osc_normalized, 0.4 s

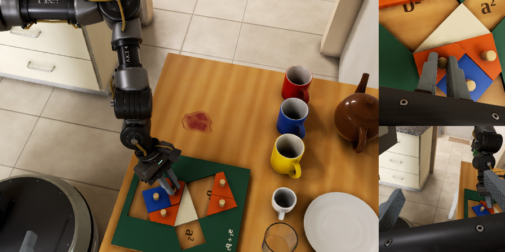R 391 -216 326, -14 97 -18, 91 20 36, 110. L 622 83 43, 47 -24 -85, -45 -89 0, 13. Camera 788 -378 1117, -13 52 -84, 97 24 -1

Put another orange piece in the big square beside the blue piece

[0.000, 0.000, 0.000, 0.000, 0.000, 0.000, -1.00, 0.008, 0.006, -0.035, 0.000, 0.000, 0.000, 1.00]
